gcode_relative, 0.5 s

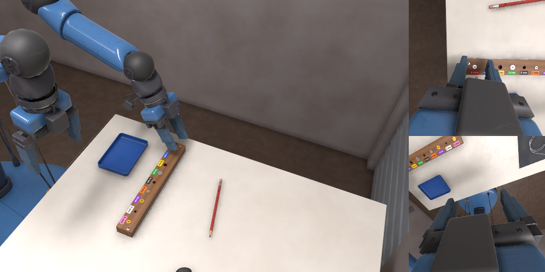R 569 -81 236, 0 0 -100, 0 -100 0, 94. L 648 221 58, 50 2 -87, 4 -100 0, 40. Camera 1081 -388 832, -35 61 -71, 84 54 6

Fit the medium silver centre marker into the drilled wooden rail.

T1 G91 G1 X0.1 Y0.3 Z0.0
T2 G91 G1 X-12.1 Y0.6 Z60.9 A0.0 B0.0 C0.0 S94.0
